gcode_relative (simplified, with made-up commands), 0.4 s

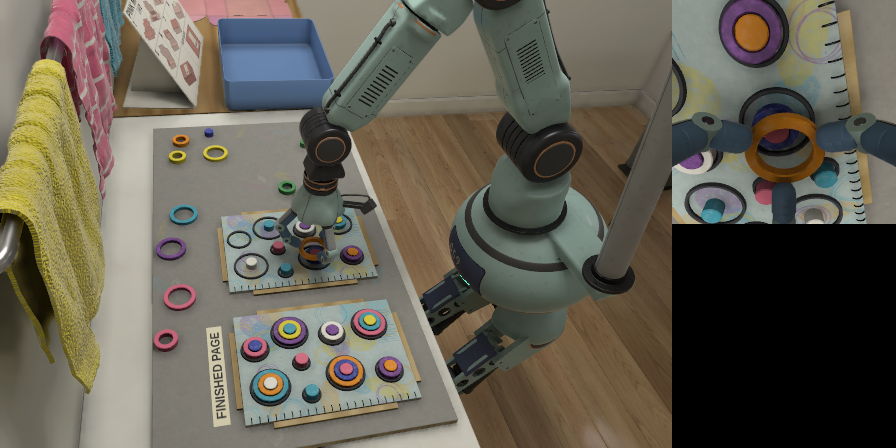R 379 -12 55, 1 1 -100, 78 63 1, 48, tips 0 -32 133, 28 16 134, -28 16 134. Base. Camera 638 716 839, -28 -68 -68, -95 30 9

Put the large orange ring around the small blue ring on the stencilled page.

G91 G1 X-4.3 Y-4.0 Z-4.2 A0.0 B0.0 C0.0 S33.0
